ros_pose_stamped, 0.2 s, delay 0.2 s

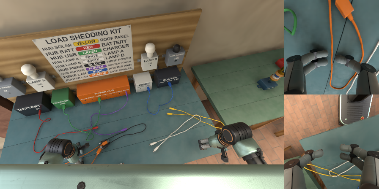R 265 -339 78, 0 0 -100, 0 100 0, 37, tips 0 -27 130, 12 26 131, -12 26 131. L 228 328 -2, 0 0 -100, -91 -42 0, 16, tips 0 17 129, 12 -16 129, -12 -16 130. Base. Head 0 58. Camera 118 -1 817, 52 0 -85, 0 -100 0
right_pose: {position: {x: 0.2650, y: -0.3387, z: 0.0782}, orientation: {x: -0.002, y: 1.000, z: 0.002, w: 0.002}}
right_gripper: {position: 0.0366}
right_thumb: {thumb_x: 0.0000, thumb_y: -0.0275, thumb_z: 0.1295}
right_index: {index_x: 0.0115, index_y: 0.0261, index_z: 0.1305}
right_middle: {middle_x: -0.0115, middle_y: 0.0264, middle_z: 0.1306}
left_pose: {position: {x: 0.2279, y: 0.3278, z: -0.0018}, orientation: {x: 0.843, y: -0.538, z: -0.001, w: 0.000}}
left_gripper: {position: 0.0159}
left_thumb: {thumb_x: 0.0000, thumb_y: 0.0172, thumb_z: 0.1285}
left_index: {index_x: 0.0115, index_y: -0.0158, index_z: 0.1295}
left_middle: {middle_x: -0.0115, middle_y: -0.0157, middle_z: 0.1295}
base: {forward: 0.0000, left: 0.0000, turn_left: 0.000}
head: {pan: 0.001, tilt: 1.020}

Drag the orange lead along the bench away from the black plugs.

right_pose: {position: {x: 0.2652, y: -0.3385, z: 0.0781}, orientation: {x: -0.002, y: 1.000, z: 0.002, w: 0.002}}
right_gripper: {position: 0.0363}
right_thumb: {thumb_x: 0.0000, thumb_y: -0.0273, thumb_z: 0.1295}
right_index: {index_x: 0.0115, index_y: 0.0260, index_z: 0.1306}
right_middle: {middle_x: -0.0115, middle_y: 0.0269, middle_z: 0.1305}
left_pose: {position: {x: 0.2278, y: 0.3276, z: -0.0041}, orientation: {x: 0.843, y: -0.537, z: -0.001, w: 0.000}}
left_gripper: {position: 0.0081}
left_thumb: {thumb_x: 0.0000, thumb_y: 0.0133, thumb_z: 0.1294}
left_index: {index_x: 0.0115, index_y: -0.0119, index_z: 0.1304}
left_middle: {middle_x: -0.0115, middle_y: -0.0118, middle_z: 0.1305}
base: {forward: 0.0001, left: 0.0000, turn_left: 0.000}
head: {pan: -0.001, tilt: 1.018}
